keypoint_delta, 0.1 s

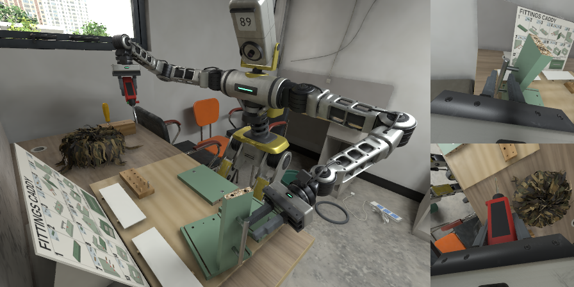R -375 231 969, 8 99 -14, -86 0 -52, 42. L 105 363 343, -83 34 -44, -47 0 88, 24. Base. Camera 533, 3 43 90, 100 -6 0

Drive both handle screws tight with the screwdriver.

R500499500492499495509499505 L526489514500501501500501501 B500500500
